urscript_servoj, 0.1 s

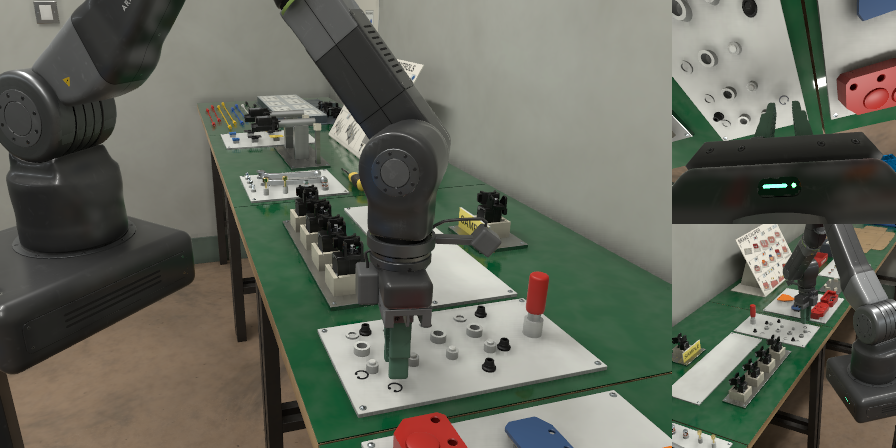R joints 78 53 89 0 38 -24, 103 -501 38, 0 0 -100, -81 -59 0, 23. Torso joints 502. Base. Camera -393 -738 406, 79 50 -35, 54 -84 0
servoj([1.3540, 0.9215, 1.5503, -0.0028, 0.6711, -0.4113])
rq_move(203)
set_torso([0.502])
set_base([0.000, 0.000, 0.0000])

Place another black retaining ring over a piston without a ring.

servoj([1.3531, 0.9251, 1.5516, -0.0030, 0.6669, -0.5827])
